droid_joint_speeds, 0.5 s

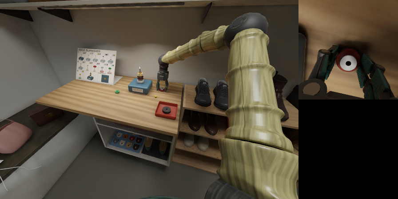R joints 136 38 15 82 -44 -61 -127, 818 -506 19, 0 0 -100, -72 -70 0, 56. Torso joints 438. Head -27 36. Camera 129 -40 503, 72 -36 -59, -45 -89 0

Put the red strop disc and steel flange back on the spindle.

[0.00, 0.00, 0.00, -0.01, 0.00, 0.00, 0.00, 0.55, 0.000, 0.00, 0.00]
